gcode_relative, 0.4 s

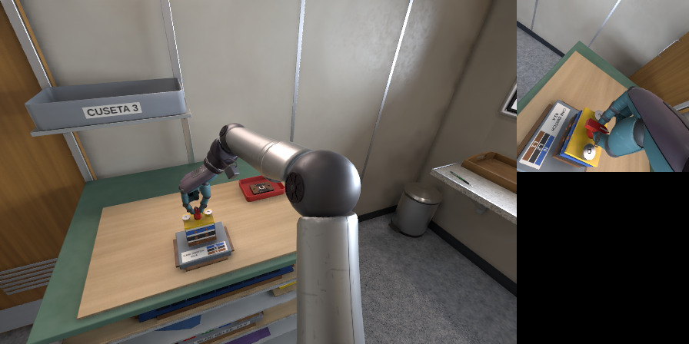R 587 106 147, 0 5 -100, 6 100 5, 0, tips 14 36 124, 16 59 126, 7 45 63, -10 42 56, -22 42 51. Base. Camera 25 123 627, 79 -29 -55, -34 -94 0

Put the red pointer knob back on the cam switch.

G91 G1 X-1.0 Y-0.5 Z-12.5 A0.0 B0.0 C0.0 S0.0
